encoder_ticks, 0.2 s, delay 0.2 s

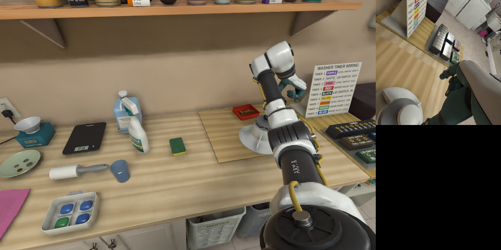R joints 46 57 58 0 -109 76, 332 -751 1152, 1 -1 -100, -49 -87 0, 62, tips 15 -6 125, 15 99 125, 6 43 74, -10 40 66, -22 39 59. Torso joints 424. Base. Head -35 40. Camera 64 -55 1537, 62 -44 -65, -57 -82 0
2571,2692,2712,2048,811,2913,62,15,-6,125,15,99,125,6,43,74,-10,40,66,-22,39,59,424,0,0,2048,1650,2502

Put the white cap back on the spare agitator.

2624,2721,2610,2014,818,2964,62,15,-6,125,15,99,125,7,43,74,-10,40,66,-22,39,59,424,0,0,2048,1650,2502
